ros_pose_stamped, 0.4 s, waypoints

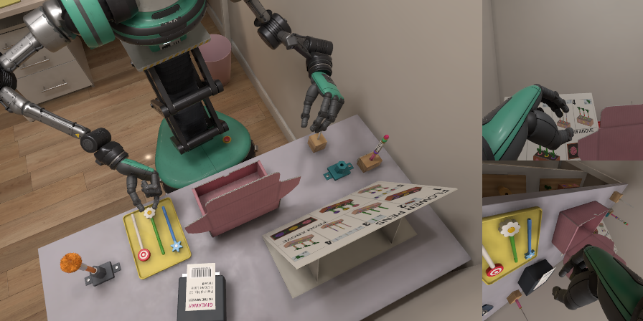R 526 -303 146, 92 -28 -28, 13 89 -45, 10, tips 15 29 124, 15 64 125, 6 44 75, -10 40 66, -22 39 59. L 615 149 295, 43 -69 -58, -84 -8 -54, 26, tips 15 -26 125, 24 -68 125, 6 -67 125, -10 -40 66, -21 -39 60. Camera 924 -206 950, -42 21 -88, 51 86 -4
right_pose: {position: {x: 0.5256, y: -0.3029, z: 0.1455}, orientation: {x: -0.077, y: 0.797, z: -0.227, w: 0.554}}
right_gripper: {position: 0.0097}
right_thumb: {thumb_x: 0.0150, thumb_y: 0.0292, thumb_z: 0.1241}
right_index: {index_x: 0.0150, index_y: 0.0640, index_z: 0.1255}
right_middle: {middle_x: 0.0062, middle_y: 0.0440, middle_z: 0.0747}
right_ring: {ring_x: -0.0099, ring_y: 0.0400, ring_z: 0.0661}
right_little: {little_x: -0.0216, little_y: 0.0390, little_z: 0.0592}
left_pose: {position: {x: 0.6152, y: 0.1489, z: 0.2946}, orientation: {x: 0.575, y: -0.676, z: 0.456, w: 0.067}}
left_gripper: {position: 0.0262}
left_thumb: {thumb_x: 0.0151, thumb_y: -0.0262, thumb_z: 0.1246}
left_index: {index_x: 0.0238, index_y: -0.0678, index_z: 0.1254}
left_middle: {middle_x: 0.0063, middle_y: -0.0670, middle_z: 0.1254}
left_ring: {ring_x: -0.0099, ring_y: -0.0401, ring_z: 0.0659}
left_little: {little_x: -0.0211, little_y: -0.0387, little_z: 0.0600}

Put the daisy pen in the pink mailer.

right_pose: {position: {x: 0.5155, y: -0.3344, z: 0.0924}, orientation: {x: 0.022, y: 0.928, z: -0.098, w: 0.359}}
right_gripper: {position: 0.0101}
right_thumb: {thumb_x: 0.0151, thumb_y: 0.0291, thumb_z: 0.1241}
right_index: {index_x: 0.0147, index_y: 0.0646, index_z: 0.1255}
right_middle: {middle_x: 0.0062, middle_y: 0.0438, middle_z: 0.0746}
right_ring: {ring_x: -0.0100, ring_y: 0.0400, ring_z: 0.0659}
right_little: {little_x: -0.0214, little_y: 0.0390, little_z: 0.0592}
left_pose: {position: {x: 0.6314, y: 0.1197, z: 0.3093}, orientation: {x: 0.574, y: -0.707, z: 0.413, w: 0.016}}
left_gripper: {position: 0.0257}
left_thumb: {thumb_x: 0.0152, thumb_y: -0.0272, thumb_z: 0.1241}
left_index: {index_x: 0.0238, index_y: -0.0676, index_z: 0.1250}
left_middle: {middle_x: 0.0063, middle_y: -0.0664, middle_z: 0.1249}
left_ring: {ring_x: -0.0108, ring_y: -0.0402, ring_z: 0.0661}
left_little: {little_x: -0.0212, little_y: -0.0387, little_z: 0.0595}
